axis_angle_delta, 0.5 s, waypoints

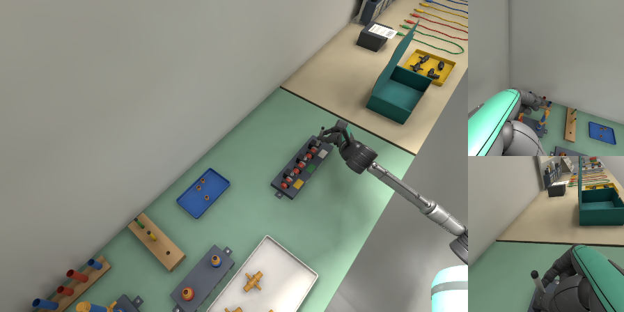R 321 -679 105, 68 -26 -69, -37 -93 0, 0, tips 15 37 124, 16 57 125, 7 45 63, -10 43 56, -22 42 50. L 544 108 498, -6 -73 -68, -97 -12 22, 96, tips 15 12 123, 21 -106 124, 4 -106 125, -13 -107 122, -28 -104 102. Base. Camera 367 -41 832, 23 -52 -82, -93 -36 -4

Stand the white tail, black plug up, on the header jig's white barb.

right position: 0.0 0.0 -0.3; thumb: 0.1 0.7 -0.2; index: 0.1 -0.7 -0.2; middle: 0.0 -0.1 0.1; ring: 0.0 -0.1 0.0; little: 0.1 0.0 0.0
base: 0.0 0.0 0.0
